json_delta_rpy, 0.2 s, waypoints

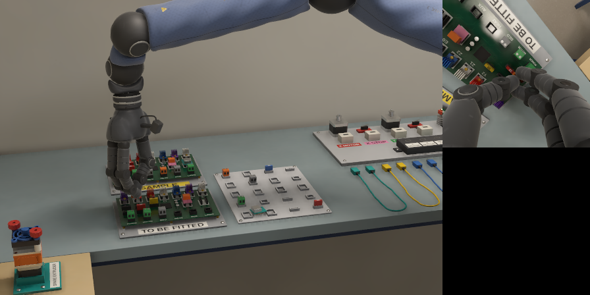R 926 103 72, -12 12 -99, 7 99 11, 0, tips 0 -6 174, 15 8 177, -15 1 175. Base. Camera 5 1235 774, 48 -78 -39, -85 -52 -1

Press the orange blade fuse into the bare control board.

{"arm": {"position": {"x": 14.9, "y": 10.6, "z": -15.3}, "rotation": {"roll": 0.0, "pitch": -0.6, "yaw": -0.3}, "thumb": {"thumb_x": 0.0, "thumb_y": 26.3, "thumb_z": -16.8}, "index": {"index_x": 0.0, "index_y": -27.0, "index_z": -14.9}, "middle": {"middle_x": 0.0, "middle_y": -17.9, "middle_z": -10.1}}}
